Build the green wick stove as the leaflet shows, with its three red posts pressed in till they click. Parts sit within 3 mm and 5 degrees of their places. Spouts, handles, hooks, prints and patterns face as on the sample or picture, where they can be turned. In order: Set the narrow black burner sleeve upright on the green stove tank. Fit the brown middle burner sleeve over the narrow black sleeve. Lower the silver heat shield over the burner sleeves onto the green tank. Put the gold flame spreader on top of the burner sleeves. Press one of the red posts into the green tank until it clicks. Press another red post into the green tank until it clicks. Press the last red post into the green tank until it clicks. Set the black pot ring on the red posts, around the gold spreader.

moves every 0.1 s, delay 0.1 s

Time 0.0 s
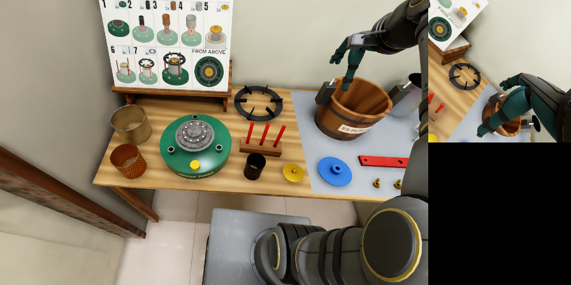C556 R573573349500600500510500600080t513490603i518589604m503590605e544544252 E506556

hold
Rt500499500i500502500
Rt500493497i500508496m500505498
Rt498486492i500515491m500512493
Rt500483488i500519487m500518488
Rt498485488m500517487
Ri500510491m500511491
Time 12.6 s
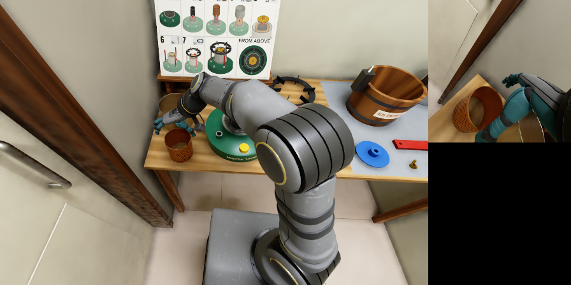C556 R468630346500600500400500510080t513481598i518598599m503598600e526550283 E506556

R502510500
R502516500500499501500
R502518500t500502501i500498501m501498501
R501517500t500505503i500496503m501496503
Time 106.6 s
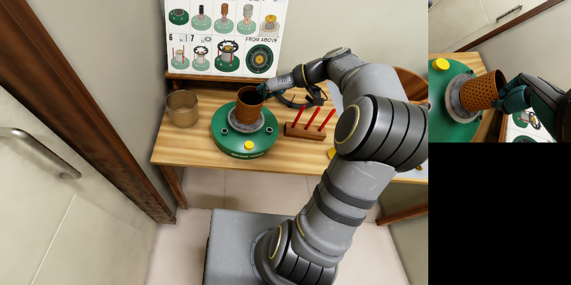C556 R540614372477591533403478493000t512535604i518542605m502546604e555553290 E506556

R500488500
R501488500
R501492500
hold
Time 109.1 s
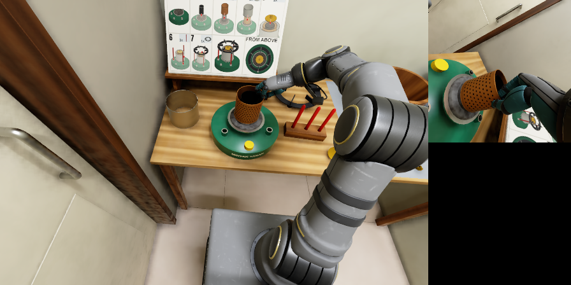C556 R539613372477592532403478494000t512535604i518542605m503546604e554553290 E506556

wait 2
R502500500500500501500
R504500501499500503500
R505500501498500505500
R506500502497500506500
R505501501497500505500
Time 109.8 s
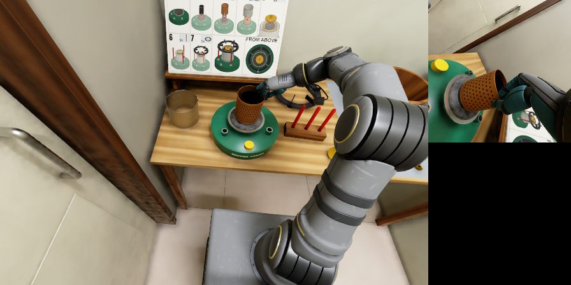C556 R540614372475592531403476494000t512535604i518542605m503546604e555553291 E506556

R504503501
R502504500
R501504500500500501500
R500504500
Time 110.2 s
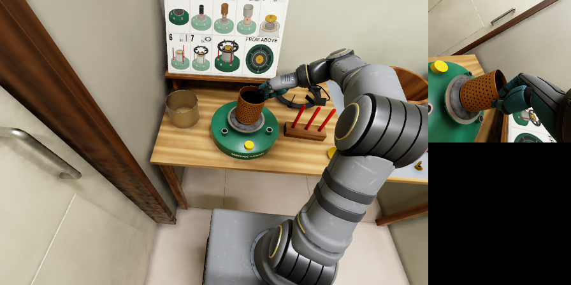C556 R541615373471591529404471495000t512535604i518542605m503546604e557555293 E506556

R500504500
R500503500
hold
hold
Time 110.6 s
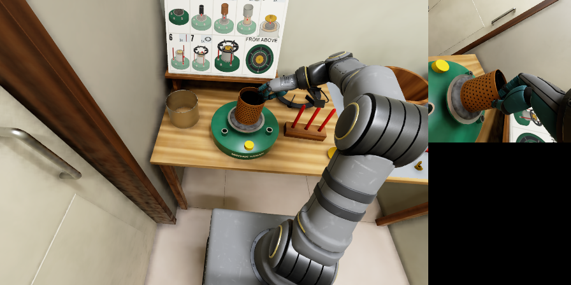C556 R541616373470591529405471494000t512535604i518542605m503546604e557555293 E506556

Rt504521490i498482491m501494497
Rt501506498i499495498m500498499
Rt500499500i500501500m500501500
Rt501499500i500501500
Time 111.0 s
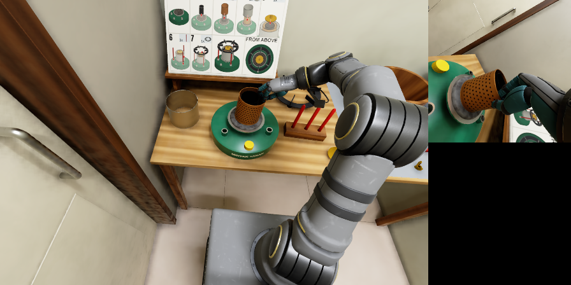C556 R541616373470591529405471494000t511534604i517542605m503546604e557555293 E506556

Rt501498500i500502500m500502500
Rt501498500i500502500m500503500
Rt501497499i500503499m500505500
hold
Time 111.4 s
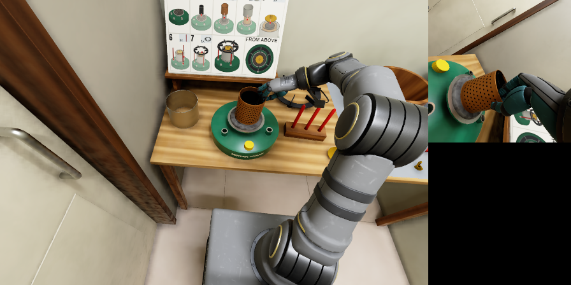C556 R541616373470591529405471495003t512531604i517545606m503548604e557555293 E506556

Rt500498500i500502500m499504501
Rm499503500
hold
Rm500502500
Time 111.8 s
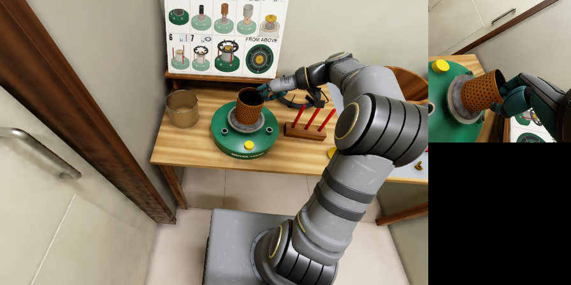C556 R541616373470591529405471495008t512529604i518548605m502552604e557555293 E506556

R501499501m500501501
R501498500m500500501
R501496500i500499499m500499500
R500492500i500498499m500498500
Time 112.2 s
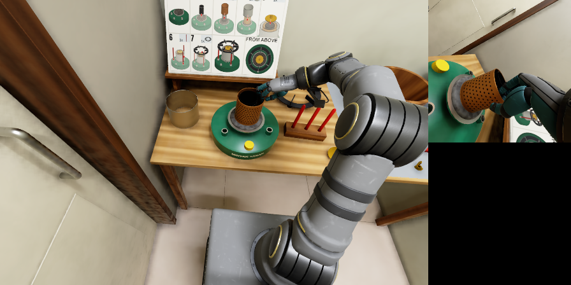C556 R541616373470591529405471495009t512529604i518548606m502554605e557555293 E506556

R500486500m501498499
R500481500
R500476500t500496500i500506500m501503500
R499469500499501500500t500495501i500508500
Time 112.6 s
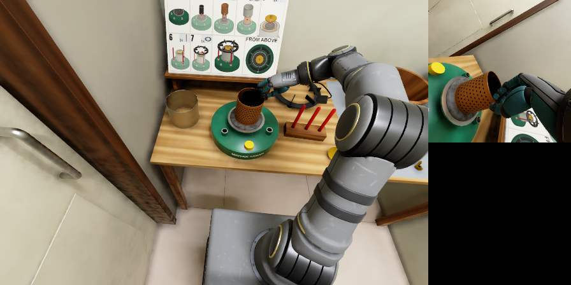C556 R541611373471591529405471495008t512529604i518547605m503552604e557555292 E506556

R493465501498504499500
R474472504496508499500m501501501
R454484508494512499500
R439494510493514499500
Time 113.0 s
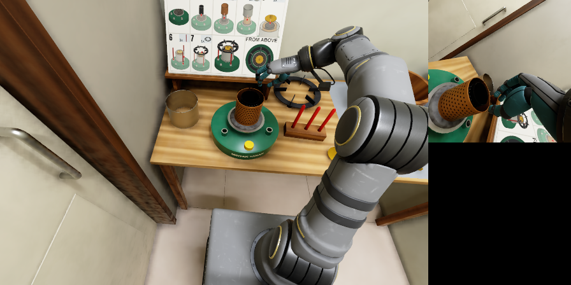C556 R536601373473592528404472501018t512524605i518555605m503556605e554552289 E506556

R435500510493515499500
R436506510493516499500
R438515509492516500500
R442526509492516500500
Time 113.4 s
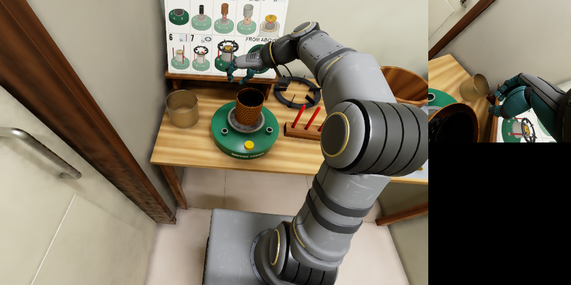C556 R514601377480595523406474522019t512524605i518555605m504555605e547550286 E506556

R446535509492516501500
R451542508493516501500
R455545507493515501500
R459546507493514501500
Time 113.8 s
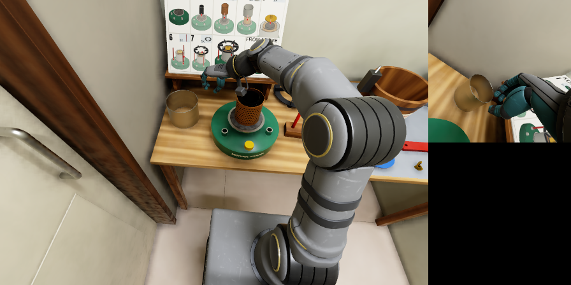C556 R495613379483597517412477542019t512524605i518555605m504555605e542551289 E506556

R463542506494513502500
R472533505495510502500
R481522503497507501500
R491511502
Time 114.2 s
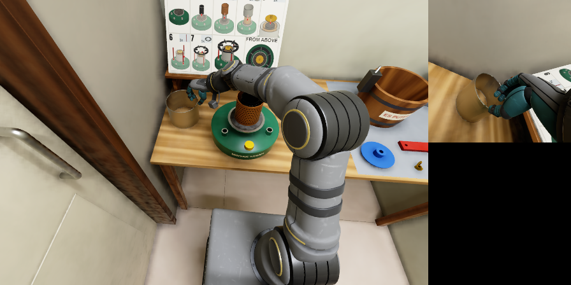C556 R482627381483598512420479556019t512524605i518555605m504555605e538555295 E506556

R496504501
hold
hold
hold
R501505500
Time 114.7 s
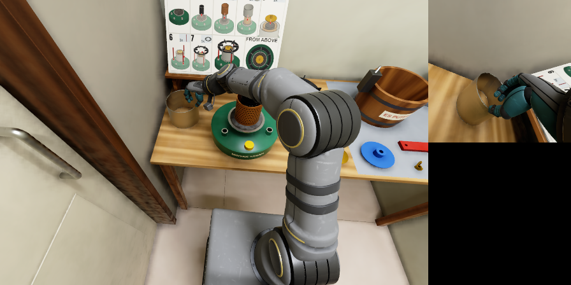C556 R480629382484598512421480558019t512524605i518555605m504555605e536556297 E506556

R501510500500501501500
R500516500
R501518501t501505500i500498500m500497500
R500517500t501507500i500496500m500495500
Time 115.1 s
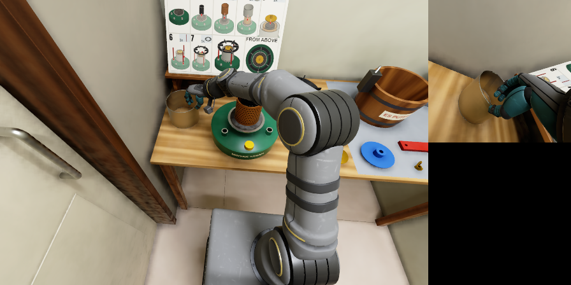C556 R480633382483598512422479558019t512524605i518555605m504555605e537557298 E506556

R501514500
R501508500t500506500i500496500m500495500
Rt500506500i500496500m500495500
Rt500505500i500496500m500495500
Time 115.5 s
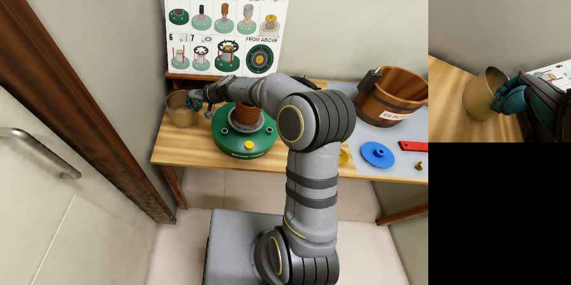C556 R480638382483598512422479558007t513531605i518551605m504550605e538559301 E506556

Rt500501499i500495500m500495500
Ri500495500
Ri500495500m500500499
Rt500501500i500496500m500499499
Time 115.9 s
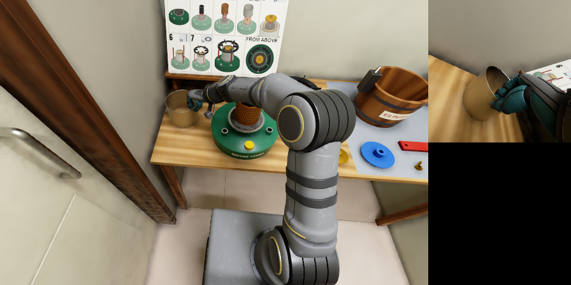C556 R480638382483598512422479558001t513532605i518546605m504546606e538559301 E506556

Rt502518493i499490495m500494497
Rt505534481i498480488m500487494
Rt507542469i498473481m501483491
R500496500502500502500i498474482
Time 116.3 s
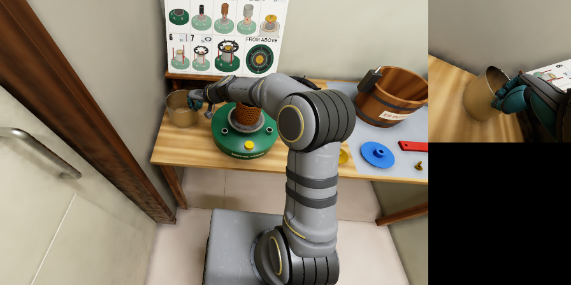C556 R480638382483598512422479558000t512535604i518544605m501545605e538559301 E506556

R501492500504500505500m504484490
R502486499506499508500i498473482e514496496
R505480499507499510500t507539471
R510471497506498508500
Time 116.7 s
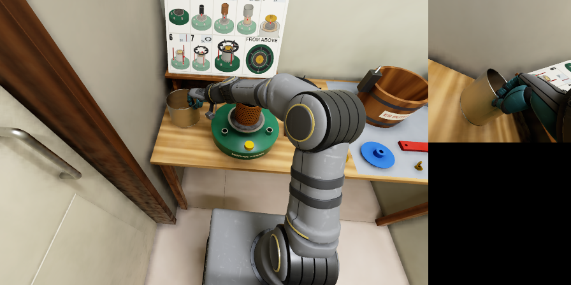C556 R480635382477596517423471557000t513537603i517544605m503545605e541558300 E506556

R517463496504497505500
R524453494502495502500
R529447493500494501500t506537472i498471480m502483489
R532442493500493500500
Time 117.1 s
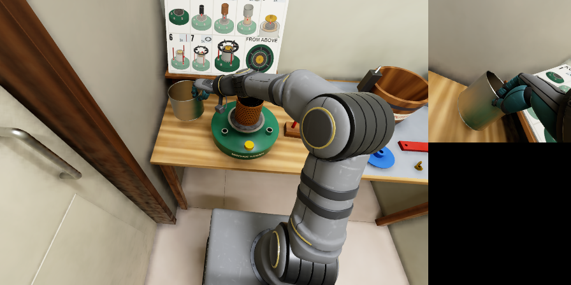C556 R486622380471593520422464552000t513537603i517545605m503545605e544554294 E506556

R533440493499493500500
R534440493499493500500
R534441493499493500500
R537444492500493500500
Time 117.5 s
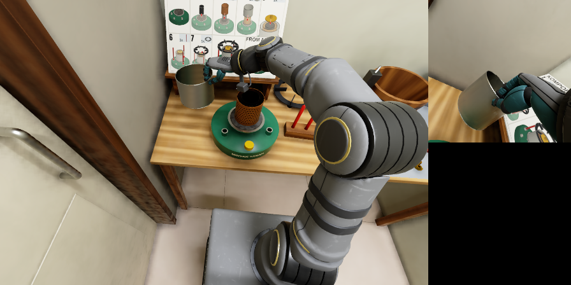C556 R497601378469594517418465545000t513537603i517545605m503545605e545549285 E506556

R540448491500493501500
R548456490500493501500
R555467488500492500500
R562481487500492500500t505537473
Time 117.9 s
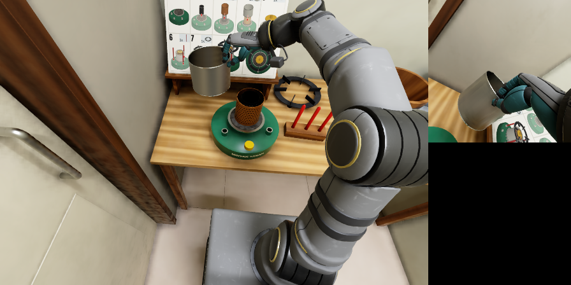C556 R512583374467593515415464538000t513537603i517545605m503545605e547548282 E506556

R565492486499493500500
R564500486499493501500
R558504487499493500500
R544508490500494500500m502482488
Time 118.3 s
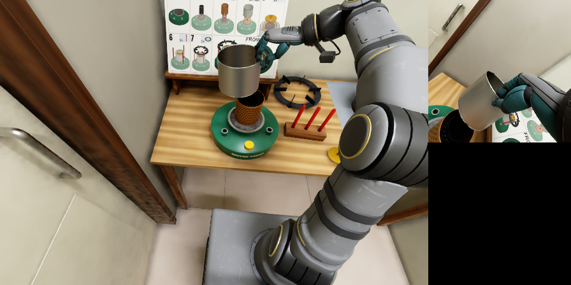C556 R534580369466593512412464530000t513537603i517545605m503545605e552549283 E506556

R529511494500496500500
R514509497
R506505499
hold
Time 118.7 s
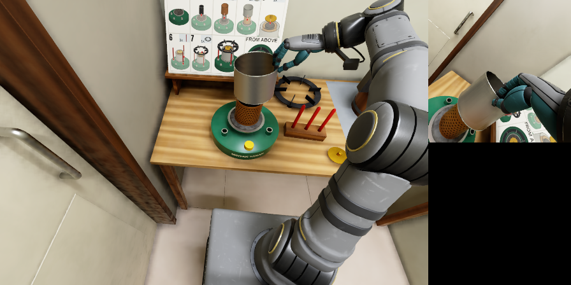C556 R543584367466593510410464526000t513537603i517545605m503545605e556551285 E506556

hold
Rt505536474
hold
hold
R500501499501500502500
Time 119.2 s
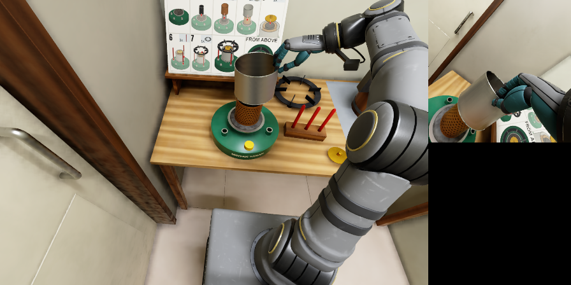C556 R544584367466593510410465526000t513537603i517545605m503545605e556551285 E506556

R500504497503501505500
R501508495505501507500
R501512493506502508500
R501521495
